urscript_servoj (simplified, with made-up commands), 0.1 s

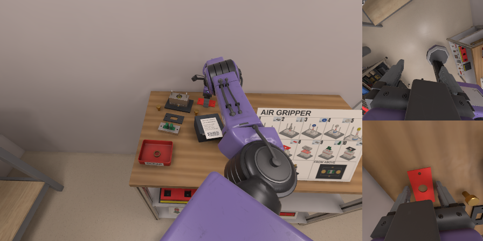R joints 100 44 -24 42 38 -67 116, 437 -703 14, 0 0 -100, -42 91 0, 68. L joints 170 -8 -42 82 53 -118 1, 403 426 509, 0 0 -100, 0 -100 0, 94. Torso joints 807. Base. Head -50 49. Camera 100 -61 670, 41 -50 -76, -77 -64 0
right: servoj([1.7454, 0.7730, -0.4121, 0.7281, 0.6626, -1.1764, 2.0258])
right: rq_move(72)
left: servoj([2.9626, -0.1462, -0.7270, 1.4233, 0.9264, -2.0648, 0.0122])
left: rq_move(0)
set_torso([0.807])
set_base([0.000, 0.000, 0.0000])
set_head([-0.8776, 0.8637])

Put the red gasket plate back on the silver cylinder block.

right: servoj([1.7366, 0.7748, -0.4068, 0.7212, 0.6650, -1.1752, 2.0253])
left: servoj([2.9622, -0.1470, -0.7264, 1.4233, 0.9268, -2.0651, 0.0132])
set_base([0.000, 0.000, 0.0001])
set_head([-0.8753, 0.8638])
